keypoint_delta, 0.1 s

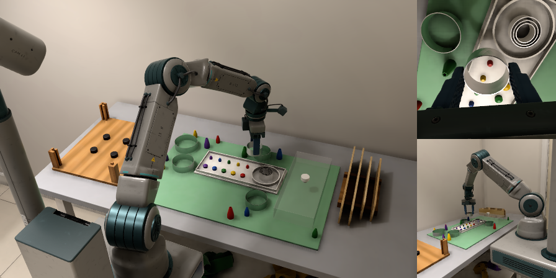R 126 917 1208, 0 100 0, 6 0 -100, 53. Base. Camera 1026, -2 59 81, 100 4 0

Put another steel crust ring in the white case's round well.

R527511454500501490499501510 B500500500
